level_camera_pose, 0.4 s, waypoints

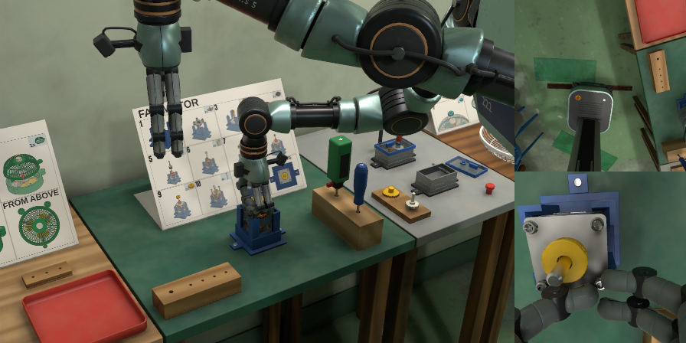R 0 861 1341, 0 100 0, 52 0 -86, 0, tips 0 -10 130, 12 9 131, -12 5 129. L -126 418 877, -2 100 2, -21 -2 98, 126, tips 0 75 145, 12 -74 147, -12 -74 147. Base. Camera 964, 1 49 87, 100 -1 0
R500715585500600500552500414000t500500500i500500500m500500500 L468604469498600502479498598126t500500500i500500500m500500500 B500500500

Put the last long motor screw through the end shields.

R500715585500600500552500414019t500491500i500510499m500511501 L469605469499600502479498598126
